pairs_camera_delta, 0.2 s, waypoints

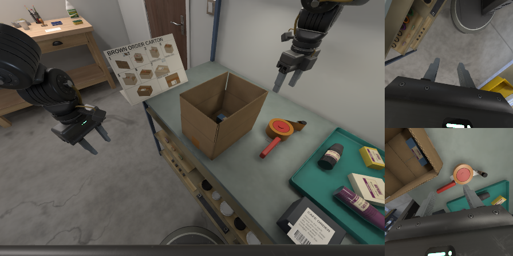R 331 -152 530, 4 66 75, 90 -34 25, 67. L -297 53 475, 9 69 72, -42 69 -60, 44. Base. Head 0 49. Camera 1428, 0 -65 -76

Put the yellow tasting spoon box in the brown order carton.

R: position x=+52 y=+19 z=-2 rotation rx=-0.4 ry=+4.4 rz=+3.5 grip=+2 | L: position x=+0 y=+0 z=+0 | base forward=+0 left=+0 turn_left=+0.0
